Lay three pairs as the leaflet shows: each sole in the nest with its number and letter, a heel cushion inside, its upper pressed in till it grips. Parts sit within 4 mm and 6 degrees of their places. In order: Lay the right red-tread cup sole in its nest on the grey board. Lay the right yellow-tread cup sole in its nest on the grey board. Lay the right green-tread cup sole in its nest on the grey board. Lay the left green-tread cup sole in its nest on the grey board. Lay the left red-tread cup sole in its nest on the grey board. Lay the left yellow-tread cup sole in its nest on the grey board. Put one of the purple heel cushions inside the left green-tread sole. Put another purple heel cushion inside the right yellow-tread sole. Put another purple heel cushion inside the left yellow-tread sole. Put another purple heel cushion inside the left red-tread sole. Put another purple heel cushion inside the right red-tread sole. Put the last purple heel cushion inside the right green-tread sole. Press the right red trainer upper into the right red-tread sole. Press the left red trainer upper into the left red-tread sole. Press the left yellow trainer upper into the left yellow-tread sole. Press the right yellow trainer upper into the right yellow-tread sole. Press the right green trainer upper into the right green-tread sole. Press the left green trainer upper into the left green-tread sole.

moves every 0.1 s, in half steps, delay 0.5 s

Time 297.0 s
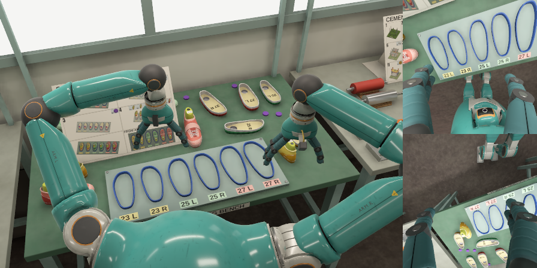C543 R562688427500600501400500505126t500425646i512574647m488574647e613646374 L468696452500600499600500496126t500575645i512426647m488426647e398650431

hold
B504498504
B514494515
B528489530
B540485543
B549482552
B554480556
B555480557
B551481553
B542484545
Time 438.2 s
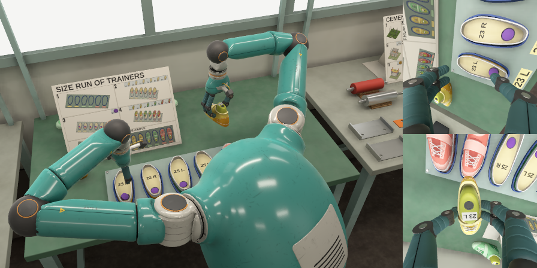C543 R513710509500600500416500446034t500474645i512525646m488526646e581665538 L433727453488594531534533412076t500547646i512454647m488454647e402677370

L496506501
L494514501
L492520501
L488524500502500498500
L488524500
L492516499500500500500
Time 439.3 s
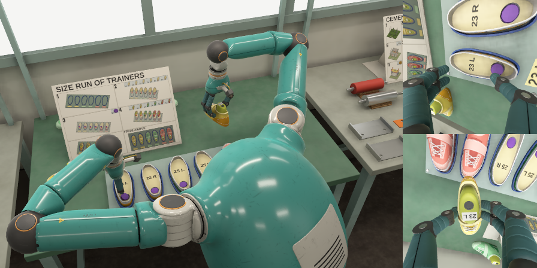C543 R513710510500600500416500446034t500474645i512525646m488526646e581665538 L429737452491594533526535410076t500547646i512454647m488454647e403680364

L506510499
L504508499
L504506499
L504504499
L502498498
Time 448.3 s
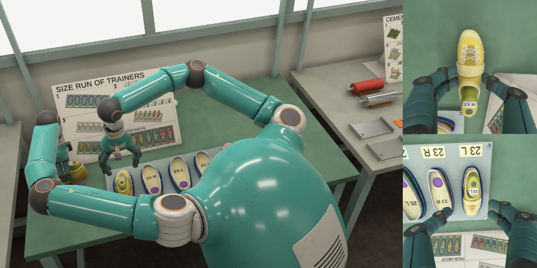C543 R434720455497600501404497472067t500457645i512542647m488542647e494665498 L380746467500600500473500596037t500527645i512473647m488474646e402688395

R536436601506478501500 L610424496498564500500
R532440599506478503500 L613444491498566500500
R531440596506478503500 L614468487498566500500
R529436592506478501500 L612486482498566498500
R528438588506478501500 L611498478500566498500e504494511
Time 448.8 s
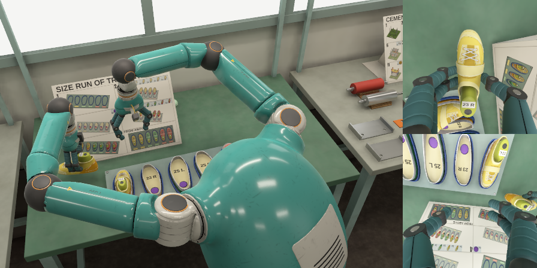C543 R443702480495600504411497455068t500457645i512542647m488542647e508658513 L395731468499600500503500600035t500526644i512473646m488474646e402681394

R526440586504478503500e537482510 L610506474500566500500e504496513
R525448581504478503500e538474504 L607522469498564500500e501506518
R521456579506478503500e538474502 L601536468498562498500e502514523
R518472574506478503500 L584548469498552498500e500522522
R516484572505478505500 L563550476500538498500e501522518
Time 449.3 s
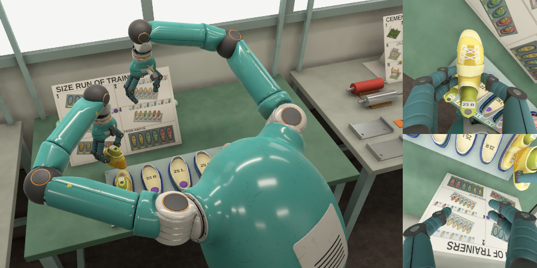C543 R452685507491599507422498437068t500457645i512542647m488542647e523653523 L426721465499600500561501579035t500526644i512473646m488474646e403675394

R517494570503478505500 L537538486500524498500e500520512
R515498565503478505500 L519520493498512500500
R512498559505478505500 L507506497
R511500557505478505500
R509502554503478505500
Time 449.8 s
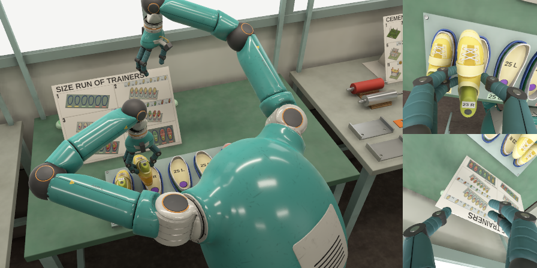C543 R458673529486599508437498422068t500457645i512542647m488542647e532648525 L452729457499600500593501536035t500526644i512473646m488474646e404678399

R508502552503478505500
R504500547503478505500
R503500545503478505500
R501500541501478504500
R500500538501478504500
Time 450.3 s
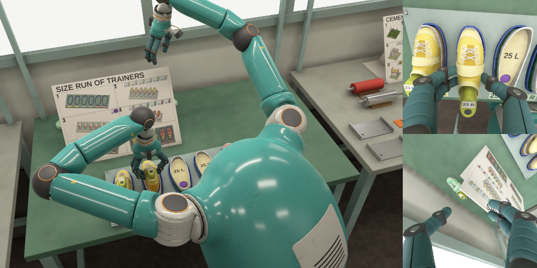C543 R462673546480598508455498411068t500457645i512542647m488542647e537652529 L456733455499600500596501528035t500526644i512473646m488474646e404680402

R498502534503478505500
R495504530503478507500
R494510525501478506500
R492520525501478504500
R490532521501478504500
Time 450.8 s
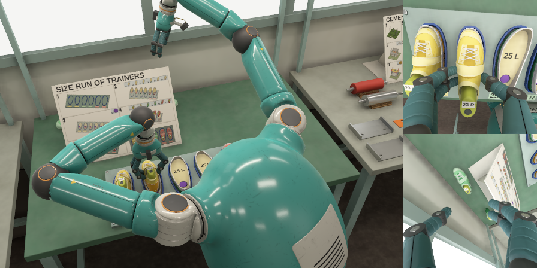C543 R462673558474597505475498403068t500457645i512542647m488542647e537654531 L456733455500600500596501528035t500526644i512473646m488474646e404680402

R489544516501478506500
R487554514499478506500e510526514
R486562512499480506500
R485564508499482506500
R485564504499482504500
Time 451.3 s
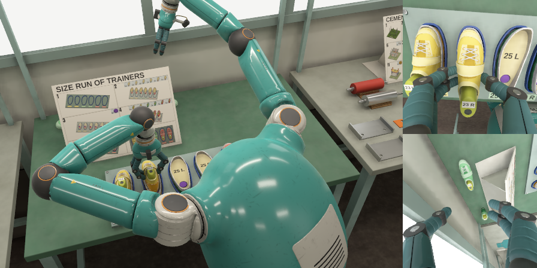C543 R461676566469595501496500400068t500457645i512542647m488542647e534656531 L455733455500600500596501528035t500526644i512473646m488474646e404680402

R488564500501486504500
R490564498499490504500
R496564501500494502500
R498564500500496500500 Li500528489
R498562498
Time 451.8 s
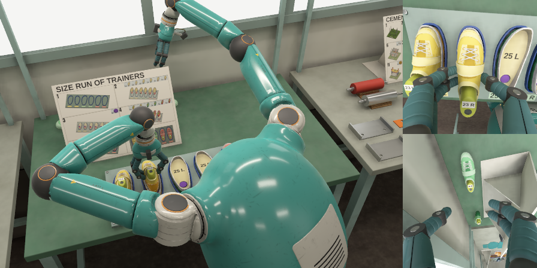C543 R457692569465593494516499401068t500457645i512542647m488542647e535665535 L455733455500600500596501528035t500526644i512473646m488474646e404680402

R500562500
R500558500
R502552500
R500540500
R500530500
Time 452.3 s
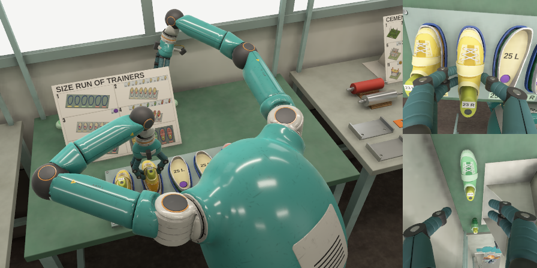C543 R455709569464593491523500403068t500457645i512542647m488542647e538675539 L456733455500600500596501528035t500526644i512473646m488474646e404680402

R500518498
hold
R500500500
hold
hold
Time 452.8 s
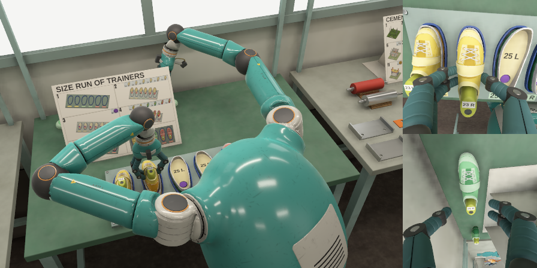C543 R454723569464593491523500403068t500457645i512542647m488542647e541682541 L456733455500600500596501528035t500526644i512473646m488474646e404680402

L502500502
L502502502500498498500
L502506502502496498500
L500510502
L500514502500498500500t500469487
L502518502
L500522500
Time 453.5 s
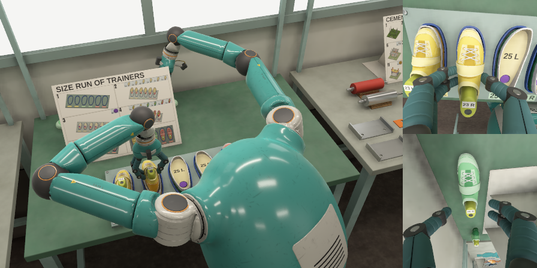C543 R455725569464593491523500403068t500457645i512542647m488542647e542683541 L456733455500600500596500528035t500526644i512473646m488474646e404680402

L500524500
L500522500
L500522500
L500528500
L500530500t500467485i500526491m500525491
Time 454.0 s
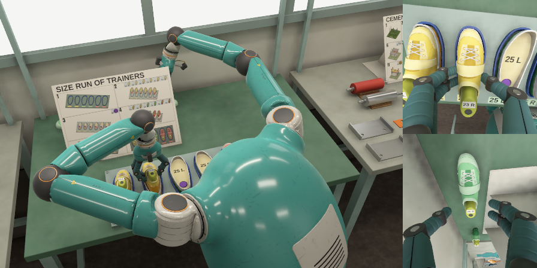C543 R455725569464593491523500403068t500457645i512542647m488542647e542683541 L456737456500600500595500530035t500526645i512473646m488475646e404682402

L500530500
hold
L498526500
L498520500
L498506500
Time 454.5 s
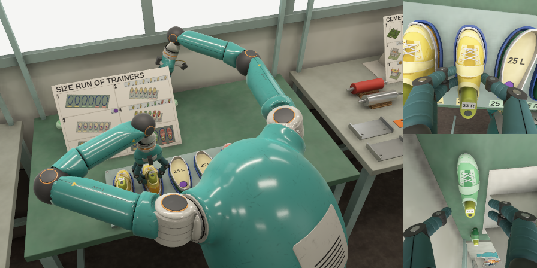C543 R455724568464593492523500403068t500457645i512542647m488542647e542683541 L456740456500600501595500530035t500526644i512473646m488474646e404685402

L498494500
L498488500
L500486500
L500490500
hold
hold
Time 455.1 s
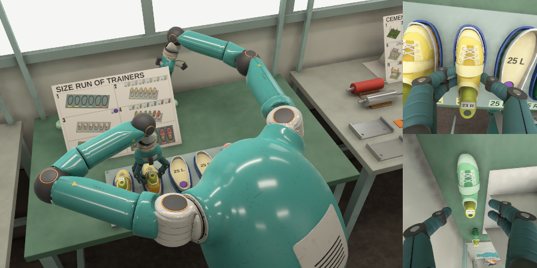C543 R455725569464593491523500403068t500457645i512542647m488542647e542683541 L456740456500600501595500530035t500525644i512472646m488474646e404684402

hold
R498504500 L502502500
R494510499500502502500 L502506500500502500500
R494524497 L500508498
R496538497500502500500 L500508498502502500500t500476491i500521494m500520494
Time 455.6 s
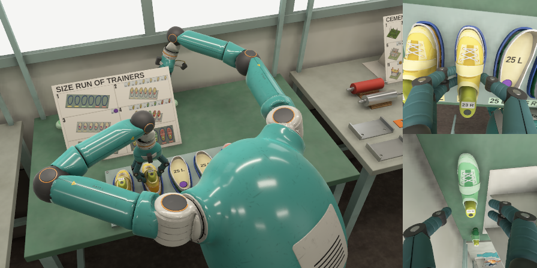C543 R455725569464593491523500403068t500457645i512542647m488542647e542683541 L456738456500600500595500530035t500525644i512472646m488474646e404684402

R496550499 Lt500491498i500507499m500507499
R498558500e502520502 Lt500501500i500499500m500499500
R500554500 Lt500502500i500498500m500498500
R502542500t500504500i500496500m500496500 L500498500t500503500i500497500m500497500
R500528498t500512500i500488500m500488500 L500492498t500503500i500496500m500496500
R500514498t500512500i500488500m500488500 L498480498498500500500t500512500i500490500m500490500
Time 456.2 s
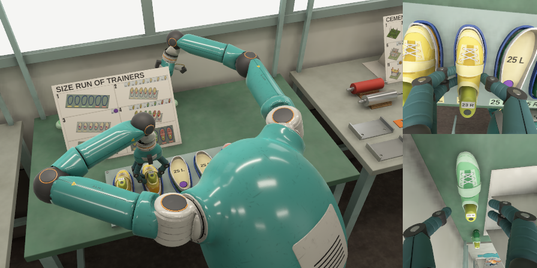C543 R453730569463593492522500402068t500457645i512542647m488542647e542686542 L456739456500600501596500529035t500525644i512472646m488474646e404684402

Rt500512500i500488500m500488500 L498456498i500492500
Rt500512500i500488500m500488500 L498432498t500509501m500493500e504458499
Rt500505499i500496499m500496499 L498420498e509448495
Rt500518494i500486496m500488496 L500424498
R506494501t500530487i500477492m500479492 L500448500
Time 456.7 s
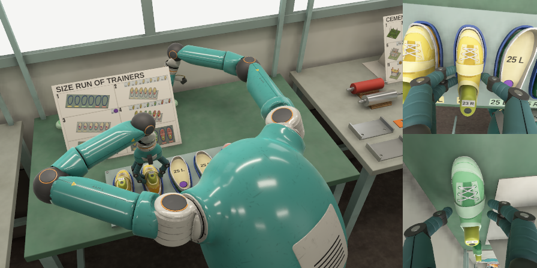C543 R453742568463593492522500402060t500461645i512538647m488538647e542691542 L456739456500600501596500529043t500529645i512469646m488470646e404684402

R518480501t500533486i500474491m500476492 L500472500
R542452501t500534485i500472490m500474491 L500488500
R567424501t500533486i500471490m500473491
R581406501
R579400501e571452500 Le500500500
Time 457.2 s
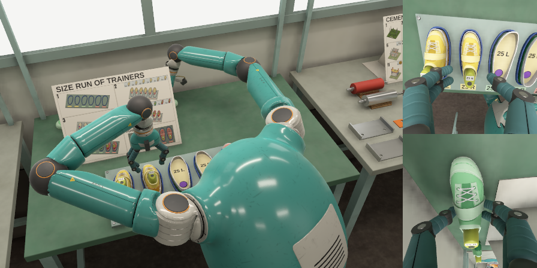C543 R453743568463593492522500402042t500470646i512530647m488528647e543691542 L456721455500600501596500529062t500540645i512461646m488461646e405674401

R559406502e547456496
R534418502e519466495
R514444500e503480496
R504470501e496486497
R500490500
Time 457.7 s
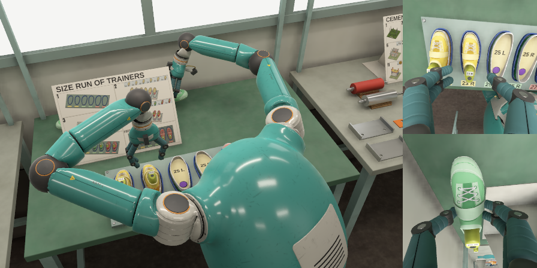C543 R467728569463593492521500402040t500472645i512529647m488528646e556684544 L456717455500600501596499529062t500541646i512461646m488461646e405672401

hold
hold
hold
hold
B500502495
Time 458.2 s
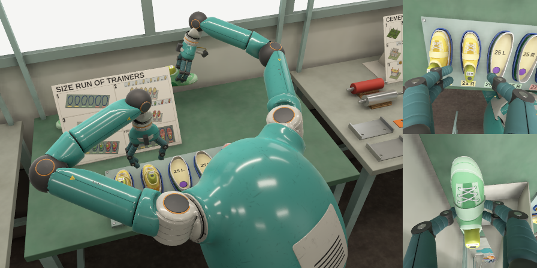C543 R476710569463593492522500402040t500472645i512529647m488528646e562676543 L456718455500600500596499529062t500541646i512461646m488461646e405672401

B500506488
B500510479
B500514470
B500519462
B500522454
B501525448
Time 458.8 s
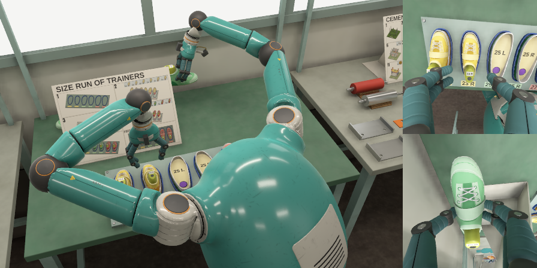C543 R476710569463593492521500402040t500472645i512529647m488528646e563676543 L456717456500600500596500529062t500541646i512461646m488461646e405672401

B502528441
B502531436
B501534431
B501535427
B502536424
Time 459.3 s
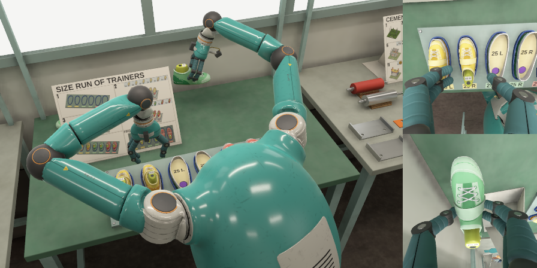C543 R491710570462593497509500400040t500472645i512529647m488528646e574676533 L456717460500600500599500517062t500541646i512461646m488461646e400672412

B503537423
B503538422
B502538422
B502537423
B502535426
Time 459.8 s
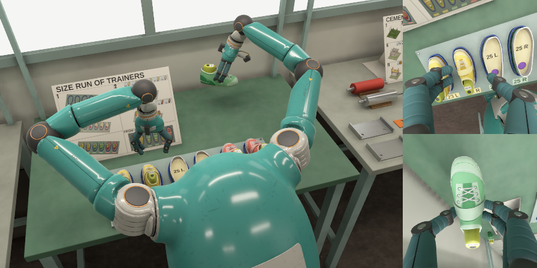C543 R520710565463593506484500401040t500472645i512529647m488528646e591676509 L459717467500600500600500492062t500541646i512461646m488461646e392672436

B502534429
B502532433
B502530437
B501527443
B501524450
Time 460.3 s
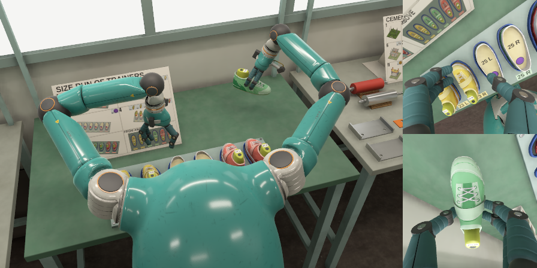C543 R551710551466593517456500410040t500472645i512529647m488528646e603676477 L464717476501600500593500463062t500541646i512461646m488461646e391672465

B501521457
B500517465
B500513473
B500509482
B500504490
